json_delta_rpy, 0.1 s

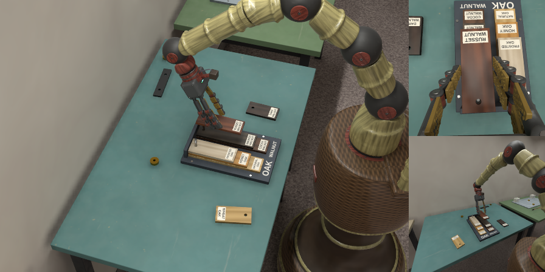R 550 -56 112, -46 20 -87, 31 95 5, 56. Base. Camera 580 1215 1487, 1 -65 -76, -100 0 -1

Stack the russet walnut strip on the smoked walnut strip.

{"arm": {"position": {"x": -0.5, "y": 0.1, "z": -2.3}, "rotation": {"roll": 0.2, "pitch": 0.3, "yaw": 0.0}, "grip": 0.35}}
